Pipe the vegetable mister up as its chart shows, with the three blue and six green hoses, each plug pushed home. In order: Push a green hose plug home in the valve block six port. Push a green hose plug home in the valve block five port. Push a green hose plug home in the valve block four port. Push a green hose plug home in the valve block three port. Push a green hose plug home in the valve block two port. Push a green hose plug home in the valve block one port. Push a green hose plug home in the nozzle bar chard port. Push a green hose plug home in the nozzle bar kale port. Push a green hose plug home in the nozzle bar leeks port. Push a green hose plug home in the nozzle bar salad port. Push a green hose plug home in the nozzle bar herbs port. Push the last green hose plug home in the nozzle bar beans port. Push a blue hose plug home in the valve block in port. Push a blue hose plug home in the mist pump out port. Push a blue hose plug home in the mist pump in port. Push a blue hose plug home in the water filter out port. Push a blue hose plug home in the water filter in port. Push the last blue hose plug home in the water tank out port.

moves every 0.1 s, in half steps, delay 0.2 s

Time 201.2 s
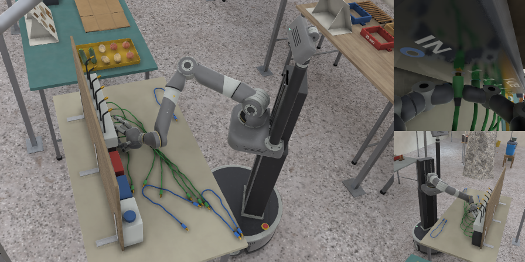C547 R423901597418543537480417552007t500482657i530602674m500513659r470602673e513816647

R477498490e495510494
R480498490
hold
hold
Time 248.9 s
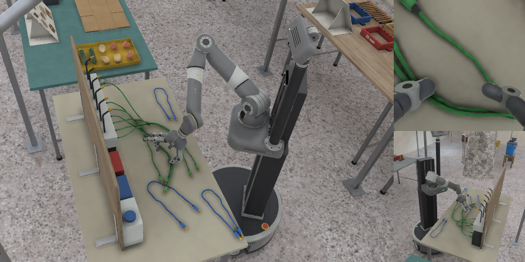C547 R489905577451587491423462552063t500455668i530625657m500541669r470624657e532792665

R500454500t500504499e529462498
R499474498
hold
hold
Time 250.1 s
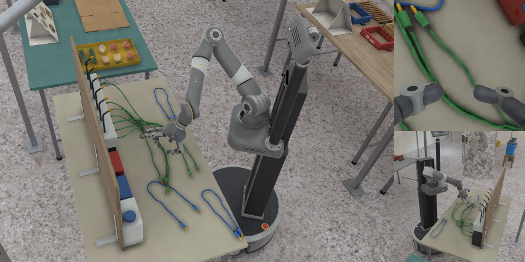C547 R488891573458589483413466537035t500468658i530625657m500527660r470624657e541782667

R492496473500466493500t500503501
R492498473501466492500t500504501
R494500472503464490500t500505499i500498502m500496498r500498502
R492500473503464490500t500502500i500500501m500500501r500501500
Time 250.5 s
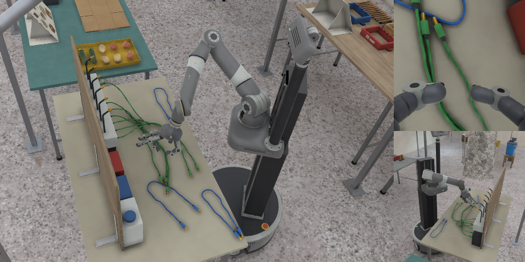C547 R486890566470592474405472512029t500471658i530625657m500524660r470624657e540788670

R493500475504466492500t500502499i500498502m500495499r500498502
R492504473505466494500t500500501i500500499m500502501r500500499e465540487
R492508473505466494500
R491516474505466494500i500504496r500504497
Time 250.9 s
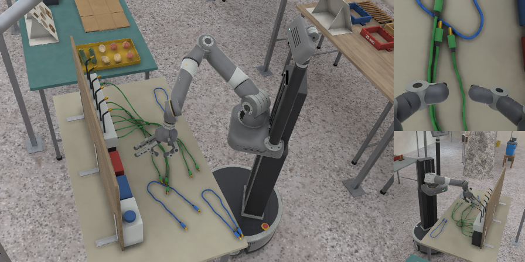C547 R485890560484594471403479485023t500475657i530623659m500521660r470623658e534795668

R493526475505468494500i500503497r500503497
R493534475505468494500i500503497r500504496
R495536476506470495500
R497528482505478496500i500503497
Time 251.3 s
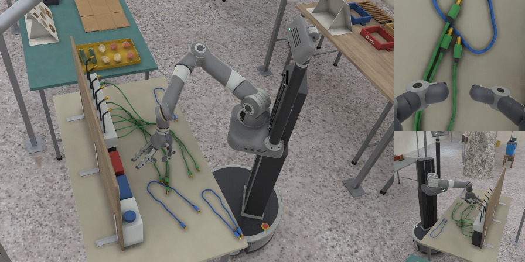C547 R483895555496596472410485460026t500474658i530620661m500523660r470623658e525805663

R497516490504486499500i500506495
R498508497
Ri500505496
R500498500i500503497
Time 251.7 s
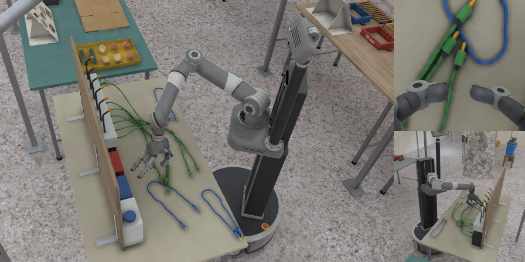C547 R483900551503597475417489446026t500474658i530620661m500523660r470625657e519811657

hold
hold
hold
R506514488
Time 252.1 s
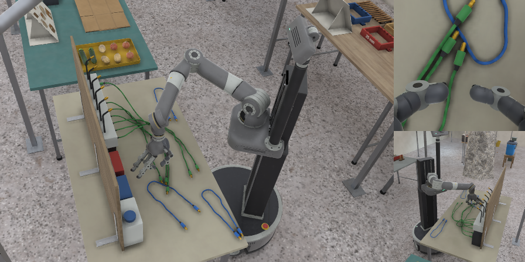C547 R483900551502597475417488446026t500474658i530624657m500523660r470625657e519811657

R511528474500502500500
R512538466500502500500
R513540465500502500500e481526475
R511536474
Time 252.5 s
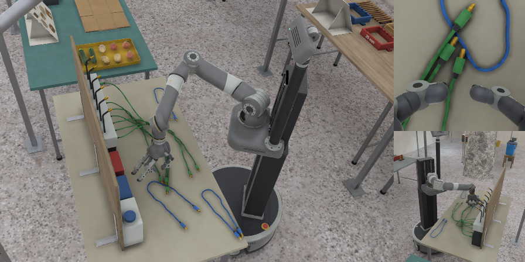C547 R484904548502597475416489447026t500474658i530625657m500524660r470625657e517812655

R502530483498502501500
R494520489
R484512492
R477506493t500500499
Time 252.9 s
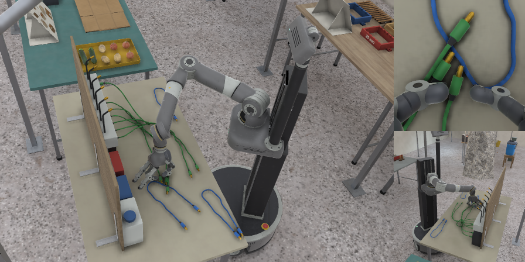C547 R485912542502597475415488448026t500474658i530625657m500524660r470625657e513817650

R480502493
R489490499
R499478506
R502472516
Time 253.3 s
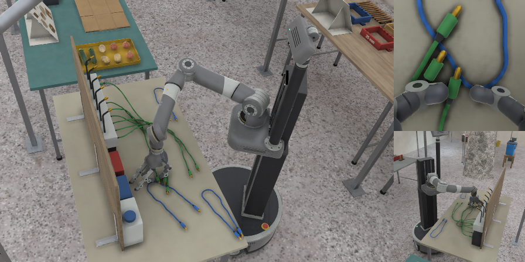C547 R481912541502597475415489448026t500474658i530625657m500524660r470625657e512819648

R502472519
R503484513
hold
hold
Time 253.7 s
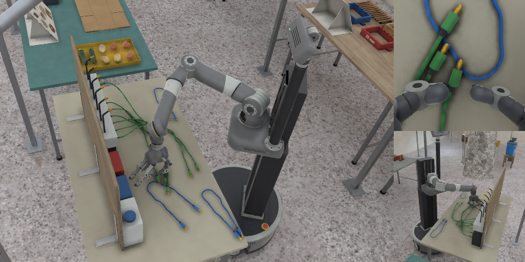C547 R481907544502597475415488448026t500474657i530625657m500524660r470625657e514815650

hold
R502504499498506497500
R504510499494514495500
R504518499489518496500
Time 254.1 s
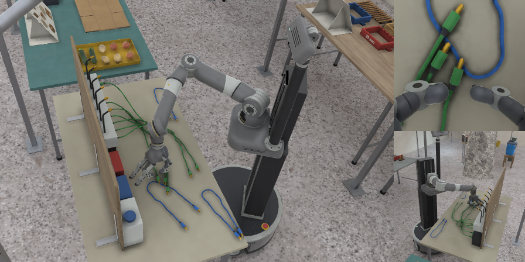C547 R482907544502597474415488448026t500474657i530625657m500524660r470625657e515815651

R505524496489518496500
R504526495493512498500e500530510
R502526496e498524504
R500520497
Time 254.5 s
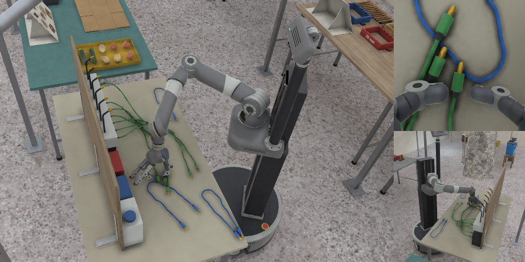C547 R482911543502595468409488461026t500474657i530625657m500524660r470625657e516818654

R500514500500500500500t500500501
R499514498t500504501m500495500
hold
Rt500499502m500495500
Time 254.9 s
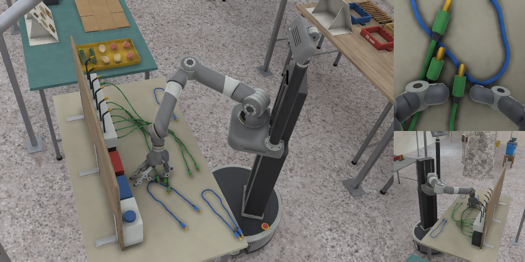C547 R483914543502594467408489461025t500475656i530625657m500523660r470625657e515821654

Rm500495500
R496512498m500495500
Rm500495500
Rm500495500
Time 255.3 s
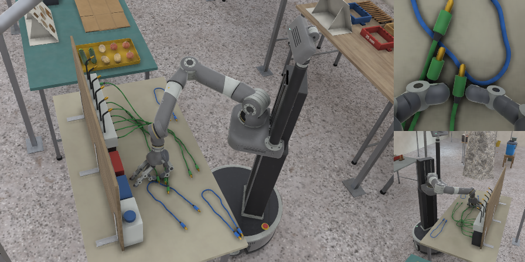C547 R483914543503595468408490461018t500475657i530625657m500517660r470625657e515821654

Rm500495500
Rm500495500
Rt500501501m500499499
Rt500505500i500498502m500495497r500497502
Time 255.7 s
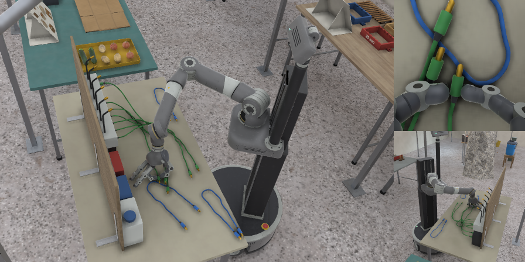C547 R483914543503595468408490461013t500475657i530625657m500511660r470625657e515821654

Ri500495504r500495504
Ri500495505r500496504
Rt500505500i500495504m500496498
Ri500496503m500495498r500495504
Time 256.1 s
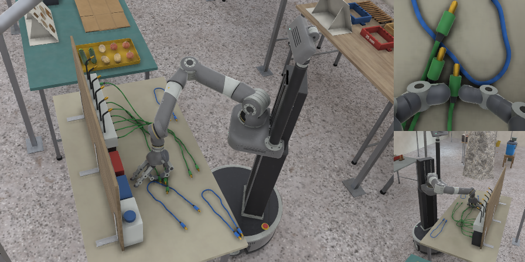C547 R483914543503595468408490461009t500477656i530622660m500509659r470621659e515821654

Rt500506499m500494497r500496503
Rt500506499i500497502m500493497r500497503
Rt500507499i500497502m500492496r500497502
Ri500497502m500491496
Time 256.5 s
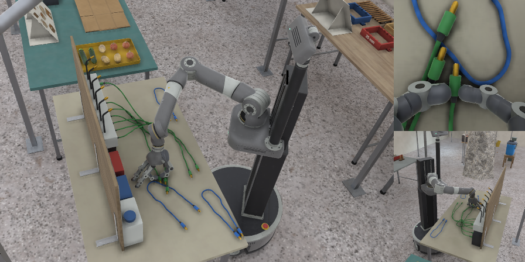C547 R483914543503595468408490461008t500478656i530617663m500509659r470617663e515821654

Rt500508498m500490495
Ri500498502m500489494r500498501
hold
R496506498t500509497i500497502m500487493r500498502
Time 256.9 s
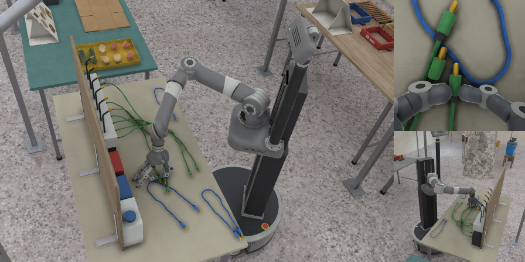C547 R483914543503595468408489461007t500478657i530614665m500509660r470614665e515821654

R496496498
R497480500497500502500t500510496i500498501m500486491r500497502
R500462503493502500500t500511496i500498501m500484491
R494450515489506499500t500511495i500497502m500483490r500497502
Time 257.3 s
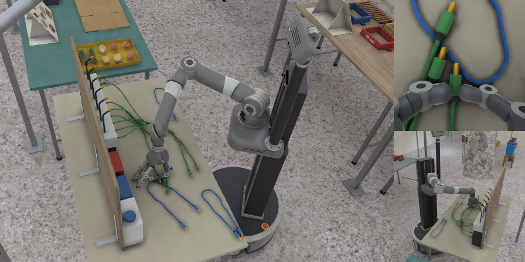C547 R482913543503595467408489461007t500479657i530611668m500509661r470612667e515821654

R486448534489514499500i500493504m500484490r500494504
R484460535490514500500t500512494i500492505m500482488r500492505
R492482519496506501500t500510495i500492505m500484490
Ri500492504r500495503
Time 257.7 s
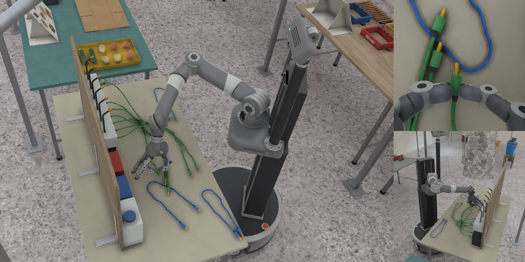C547 R480902548500592460406487469007t500479658i530606670m500509661r470607670e520817661

Rr500496502
Ri500496502r500496502
Ri500497501
hold
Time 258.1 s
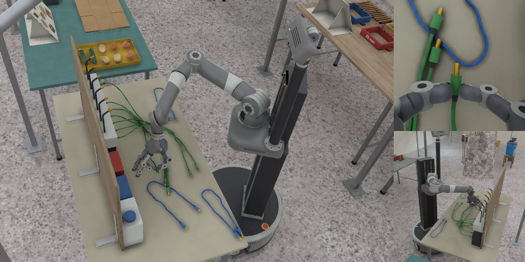C547 R480901549499591459406486470007t500479658i530597675m500509661r470600674e522817664

Rr500498501
R498496507500504500500
R485482537497516502500e527492535
R470466566495528506500e548480556
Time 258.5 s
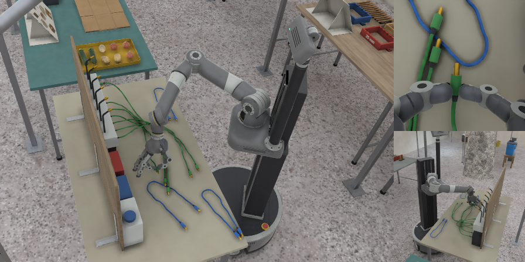C547 R479901549499591460405486471007t500479658i530594676m500509661r470597675e522816664

R466460581493534508500t500511494m500482488r500499500e559472561
R465462580495534506500e559470553
R466464577496534508500t500513493m500479486r500498500
R466464577496534508500t500515492m500477484
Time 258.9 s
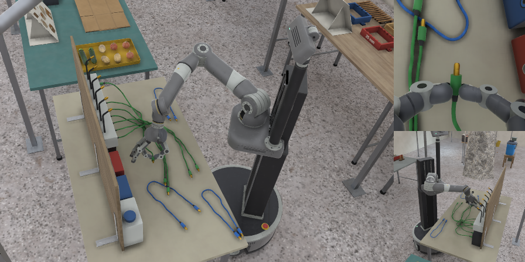C547 R473894563486590458402481492007t500479658i530594676m500509661r470596676e531813674

R466462577497534510500t500517491m500474481
R464462578499534508500t500519489m500471478
R466462577499534508500i500501500m500471477r500501500e550468522
R464462578499534508500t500519488m500470476e549468518
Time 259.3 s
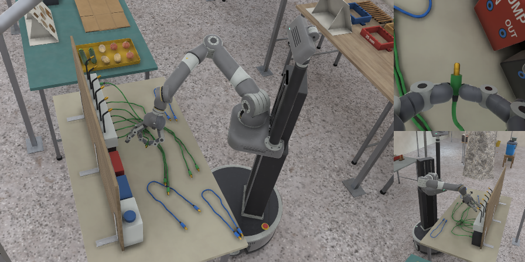C547 R465886580470587461405475518006t500480658i530594676m500509662r470594676e543804682

R465462580500534510500m500469476e546460510
R466462577500534510500t500520487m500469475
R467464576500534510500
R466464577502534509500
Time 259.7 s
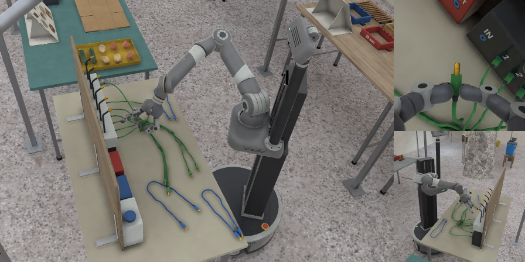C547 R457877598455584470415469542006t500480658i530596676m500510662r470596676e554797686

R464462578503534510500e528460491
R464462578503534510500e524464489
R465462580504534509500e518462484
R465460580506534508500e513462480
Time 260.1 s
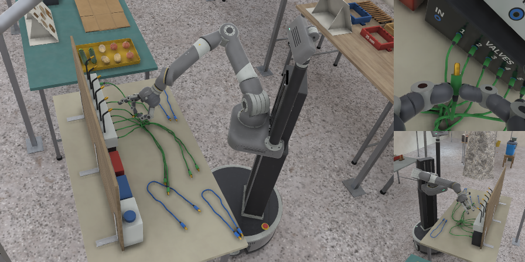C547 R449869615443581484431463562006t500480658i530595676m500510662r470596676e562787686

R464460578506534508500e507462477
R464462578506534508500e501464474
R462466572509532508500e491468472
R460474563513528507500e476474465
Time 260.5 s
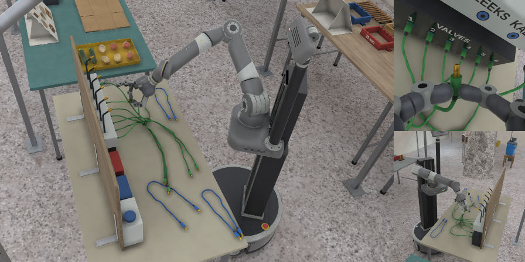C547 R440860633436577503452457576006t500480658i530595676m500509661r470596676e565780682

R456492541520522507500e456482458
R453508521529514505500e438492452
R448518504534510504500e426504449
R449522499536508505500e420514448
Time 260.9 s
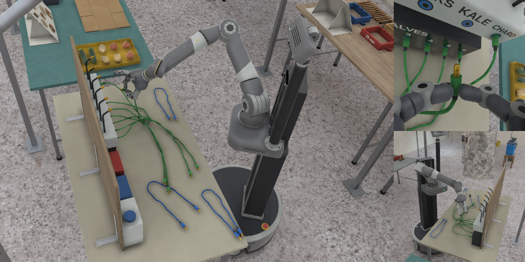C547 R431856646435572524469446579006t500480658i530596676m500509661r470596676e560774675

R450524498536508505500
R454524495531506504500
R466518496522504503500
R480512497517502502500
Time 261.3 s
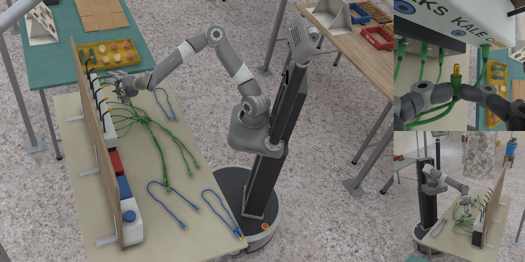C547 R420861647435562545476428564006t500480658i530595676m500509661r470596676e544777664

R492504499
R498502497503500500500
hold
hold
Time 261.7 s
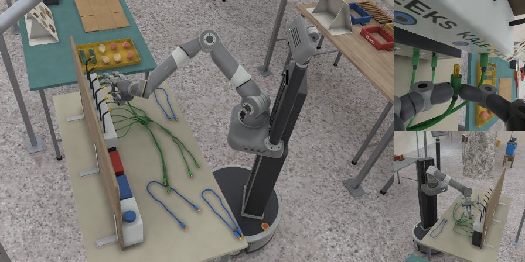C547 R416863646435556551478421558006t500480658i530595676m500509661r470596676e536780659

R488502504502504496500
R478502504504510492500
R473504501504512489500
R474504499503512490500
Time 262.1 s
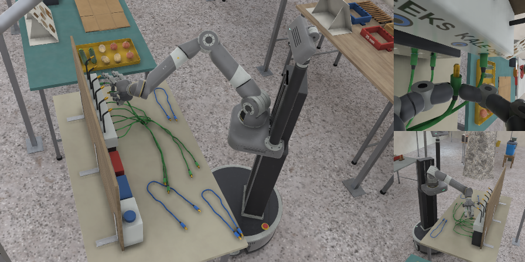C547 R414863647437557554478421557006t500480658i530595676m500509661r470596676e534781657

R486502501
R496500501502502499500
hold
hold
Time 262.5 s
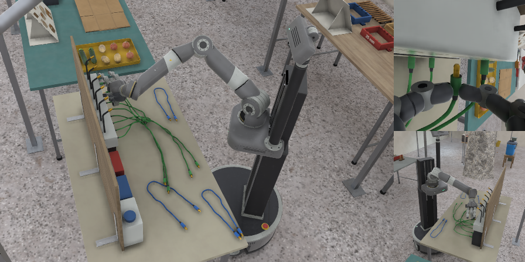C547 R410864647444559558477422558006t500480658i530595676m500509661r470596676e528785652

R495500496
R492500496
R490500497
R490500497e494510502
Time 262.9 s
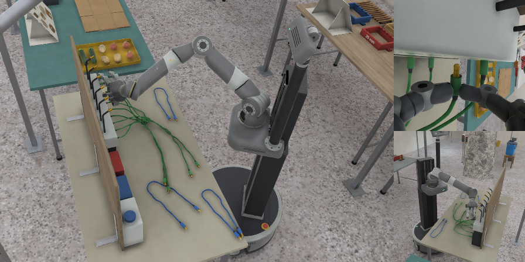C547 R410864647445559559477421557006t500480658i530595676m500509661r470596676e527785651

R492498496
R494498495
R495498494
R496498495
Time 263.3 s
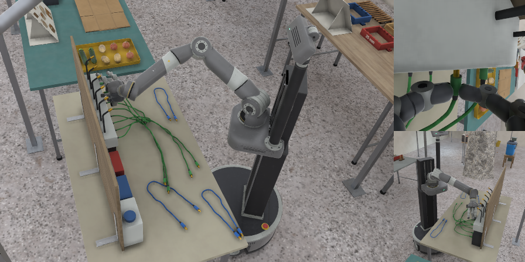C547 R408863646445559559477421557006t500480658i530595676m500509661r470596676e526787651

R498496494
R498494491
R498492491
R499492488
